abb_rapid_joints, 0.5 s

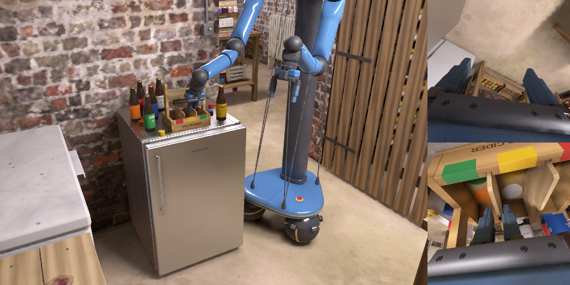R joints -2 34 48 -26 -96 118, 575 -295 938, -21 -45 -87, 90 -43 0, 19. L joints 0 16 109 0 -109 0, 558 216 1094, 27 0 -96, 0 100 0, 94. Torso joints 831. Base. Camera 1939 914 1626, -71 -55 -44, -61 79 -1
T_ROB_R: MoveAbsJ [-2.3,34.0,47.7,-26.4,-95.7,118.3], vmax, fine, tool0;
T_ROB_R: g_MoveTo 19.1;
T_ROB_L: MoveAbsJ [0.0,16.0,109.1,-0.1,-109.3,-0.2], vmax, fine, tool0;
T_ROB_L: g_MoveTo 94.0;
Set_torso [830.6];
Set_base [0.0,0.0,0.0];

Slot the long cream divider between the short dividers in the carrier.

T_ROB_R: MoveAbsJ [-1.2,33.4,56.6,-26.3,-102.7,111.4], vmax, fine, tool0;
T_ROB_L: MoveAbsJ [-0.1,16.0,109.1,-0.1,-109.3,-0.2], vmax, fine, tool0;
Set_base [0.1,0.1,0.0];
